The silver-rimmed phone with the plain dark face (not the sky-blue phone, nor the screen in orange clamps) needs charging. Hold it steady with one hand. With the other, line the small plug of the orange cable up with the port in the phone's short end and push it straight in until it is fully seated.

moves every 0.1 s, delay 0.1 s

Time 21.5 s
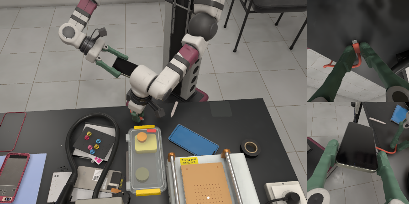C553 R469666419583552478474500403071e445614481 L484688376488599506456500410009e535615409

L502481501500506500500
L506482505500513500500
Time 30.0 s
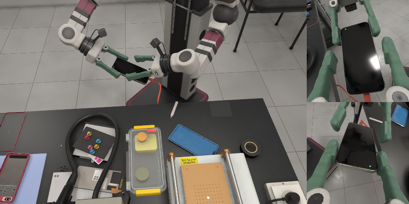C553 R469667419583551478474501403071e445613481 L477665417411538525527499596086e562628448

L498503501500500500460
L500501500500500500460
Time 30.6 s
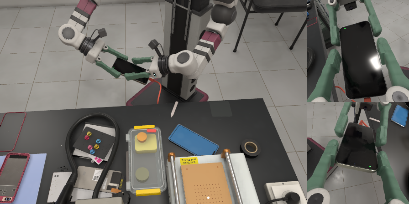C553 R469667419583551478474501403071e445613481 L476667417411538525527499596070e561628448

L501500501500500500490
L501500500500501500490
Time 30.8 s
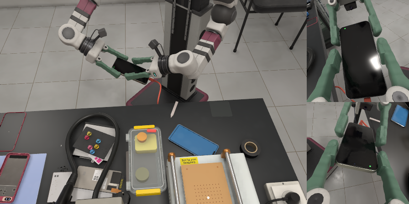C553 R469667419583551478474501403071e445613481 L476667417411538525526499596069e561628448

L500500500500501500490
hold
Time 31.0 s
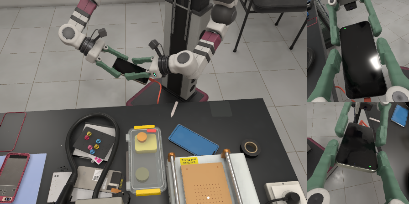C553 R469667419583551478474501404071e445613481 L476667417411538525527499596069e561628447

L500500501
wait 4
R500499500500500500521
hold
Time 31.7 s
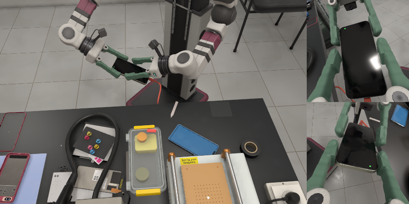C553 R469667419583551478474501403071e445613481 L476667417411538525527499596069e561628447

hold
hold
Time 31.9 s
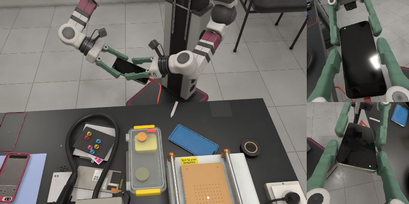C553 R469667419583552478474501403074e445614481 L476667417411538525527499596069e561628447

hold
hold
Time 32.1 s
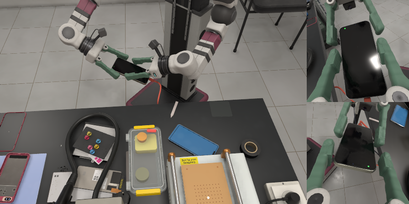C553 R469666419583551478474501403089e445613481 L476667417411538525527499596069e561628447

hold
hold
R496498502
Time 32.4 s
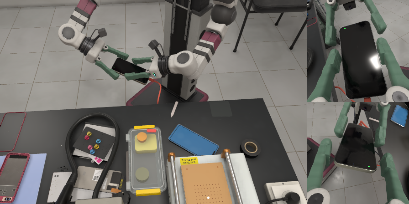C553 R469666419583551478474501403092e445613481 L476667417411538525527499596069e561628447

R488493504
R478488506500500500506 L505499498
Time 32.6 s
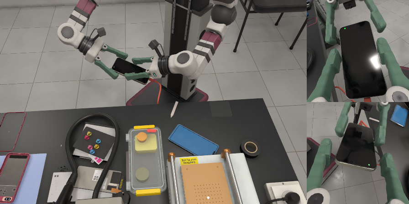C553 R468666419583551478474501403092e444613481 L476667417411538525527499596069e561628447

R470484508 L513498494
R470483508500500500508 L510495483499495501500
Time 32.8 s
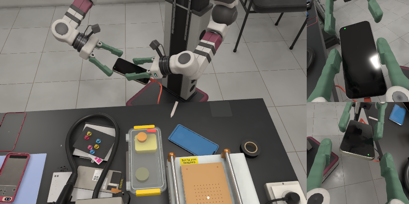C553 R462663421583551478474501403092e442613482 L478666416411538525527499596069e561628447

R476486507 L496491467496488503500
R485492504 L486488457494483505500
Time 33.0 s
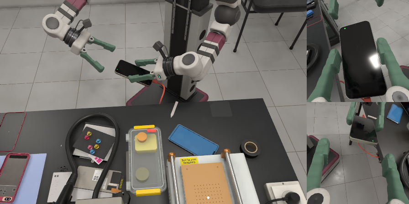C553 R456659422583552478474501404100e438612484 L479665411409537520522501598069e564627446

R494497501 L483486453495481505500
L484485451495480505500
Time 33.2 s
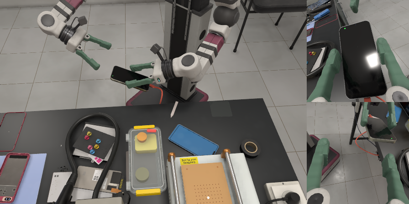C553 R453658423583552478474501404100e436611484 L476662401406534506508506599069e562628444

L487485451496479504500
L490484450496479504500
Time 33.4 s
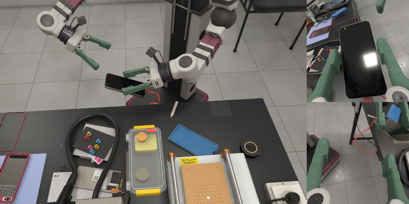C553 R453658423583552478474501403100e436611484 L472659390405531491493509599069e559628442

L493483450497478504500
L496484450498477504500
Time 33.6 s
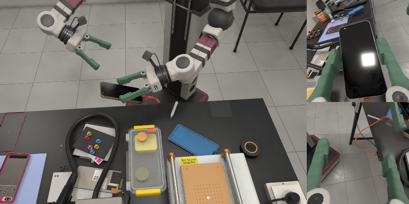C553 R453658423583552478474501403100e436611484 L470656379407527475477511597069e557628440

L500485449499476504500
L504486449501475503500
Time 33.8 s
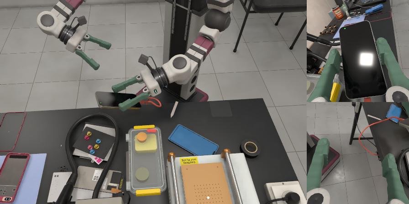C553 R453658423583552478474501403100e436611484 L470652368412524459460510591069e553628438

L508487450502474502500
L511490452503473502500
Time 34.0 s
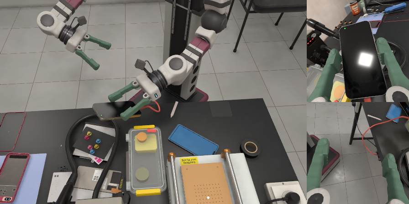C553 R453658423583552478474501403100e436611484 L471649356421523443444508582069e550627436

L514493456505474502500
L517495461506474501500
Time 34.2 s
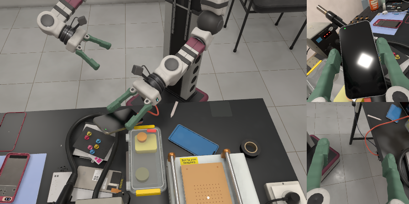C553 R453658423583552478474501403100e436611484 L473648346433524430428505570069e546627433

L519500467508473500500
L520504474511474499500
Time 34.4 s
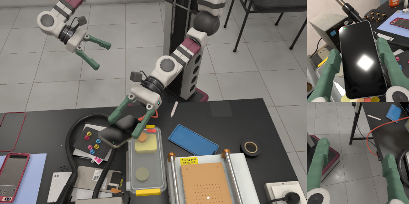C553 R453658423583552478474501403100e436611484 L477647337448527419416501554069e542626430

L520507481513475498500
L520509487514475498500
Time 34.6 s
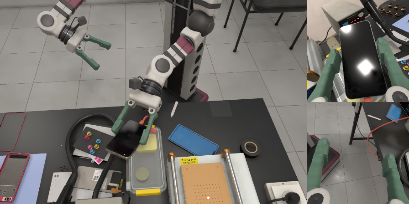C553 R453658423583552478474501403100e436611484 L482648332464535413407497537069e538625428

L519512495516476497500
L516514501517479496500
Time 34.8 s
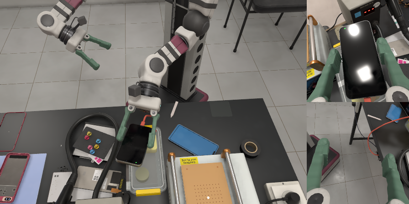C553 R453658423583552478474501403100e436611484 L486651329481545413402495519069e533623426

L513515504517481496500
L510517501514485497500
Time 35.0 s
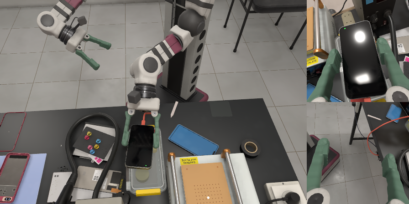C553 R453658423583552478474501403100e436611484 L490654330496557418400497503069e529621424

L505519491508493498500
L503518486
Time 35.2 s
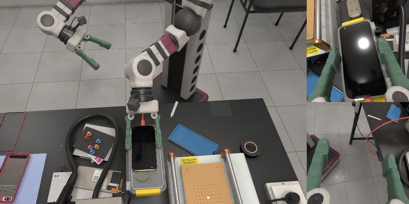C553 R453658423583552478474501403100e436611484 L491659329505564423400499493069e525618421

L501515491
L500512497
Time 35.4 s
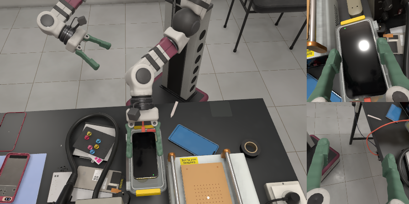C553 R453658423583552478474501403100e436611484 L492663326505565424400500493069e523616416

L500508500
L500504501
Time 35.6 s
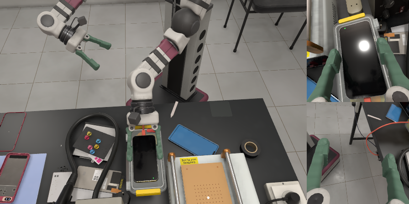C553 R453658423583552478474501403100e436611484 L492665326505565424400500493069e523615415

hold
L500503501
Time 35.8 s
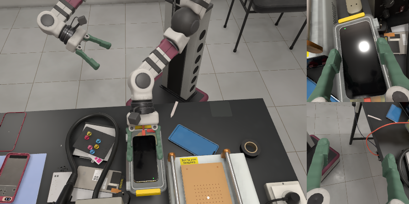C553 R453658423583552478474501403100e436611484 L492665326505565424400500493069e522614415

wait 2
L500503501500500500516
hold
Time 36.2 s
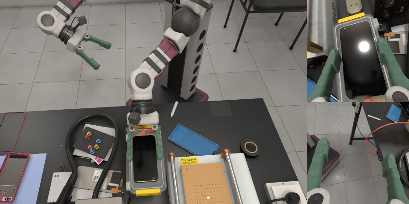C553 R453658423583552478474501403100e436611484 L492665326505565424400500493069e522614415

hold
hold
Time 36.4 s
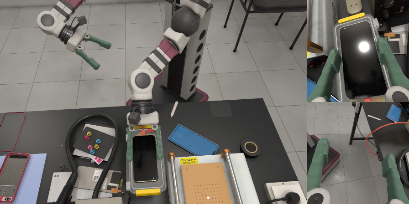C553 R453658423583552478474501403100e436611484 L492665326505564424400500493069e522614415

hold
L501501500
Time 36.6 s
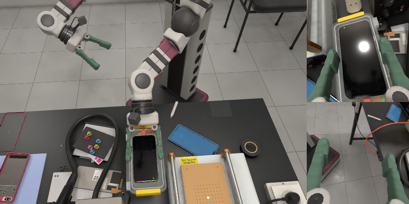C553 R453658423583552478474501403100e436611484 L492666326505564424400500493079e522615415

hold
hold
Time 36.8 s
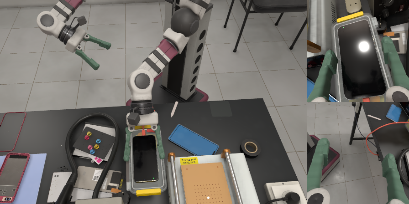C553 R453658423583552478474501403100e436611484 L491666326505564424400500493085e522614415

R500500500 L501496501
L500488502
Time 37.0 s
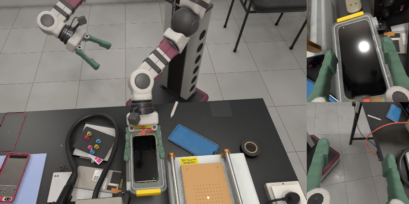C553 R453658423583552478474501403100e436611484 L492666326505564424400500493085e522614415

L499480507500500500504
L499476515
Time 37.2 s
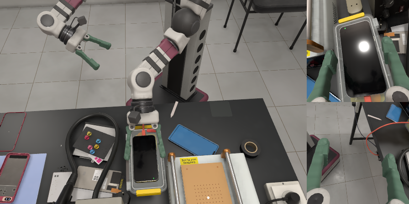C553 R453658423583552478474501403100e436611484 L492664326505565424400500493085e523615416

L498475523500500500511
L497474532
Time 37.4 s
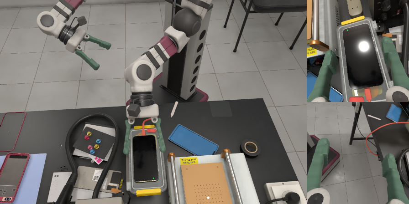C553 R453658423583552478474501403100e436611484 L492658329505565424400500493087e524618419

L498477534500500500506
L498482527
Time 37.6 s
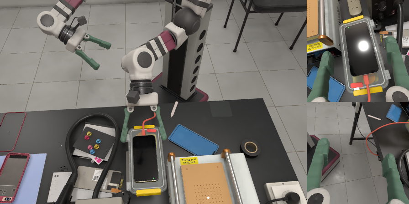C553 R453658423583552478474501403100e436611484 L491653336505565424400499494096e525620426

L499489517
L500496507
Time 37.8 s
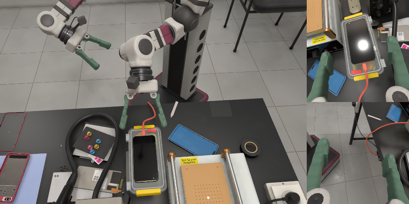C553 R453658423583551478474501403100e436611484 L491648343504565424400499494100e524622431

L500499501
hold
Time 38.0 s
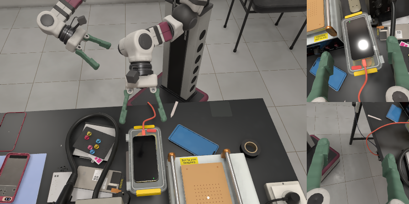C553 R453658423583552478474501403100e436611484 L491647345505565424400499494100e524622433

hold
hold
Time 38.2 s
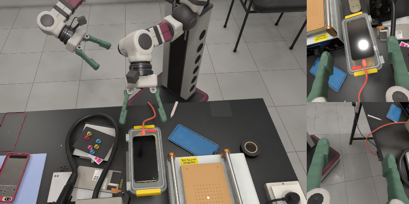C553 R453658423583552478474501403100e436611484 L491647344505565424400499493100e524622433

hold
hold
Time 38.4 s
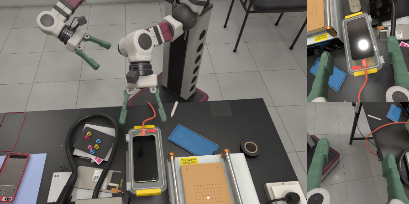C553 R453658423583552478474501403100e436611484 L491647344505565424400500493100e524622433

hold
hold
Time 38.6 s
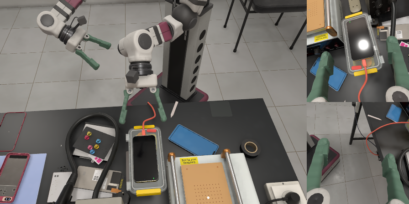C553 R453658423583552478474501403100e436611484 L491647344505565424400500493100e524622433

hold
hold
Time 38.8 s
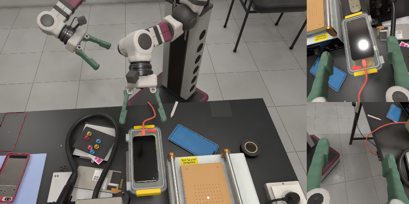C553 R453658423583552478474501403100e436611484 L491647344505565424400500493100e524622433

hold
hold
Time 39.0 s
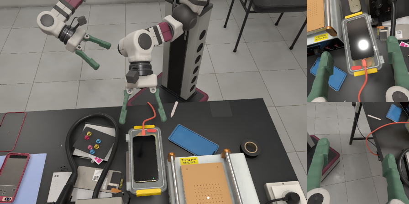C553 R453658423583552478474501403100e436611484 L491647344505565424400500493100e524622433

hold
hold
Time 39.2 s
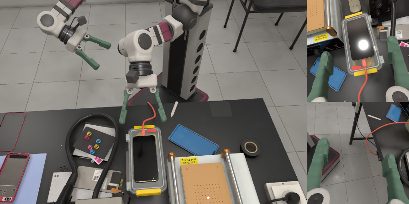C553 R453658423583552478474501403100e436611484 L491647344505565424400500493100e524622433

done
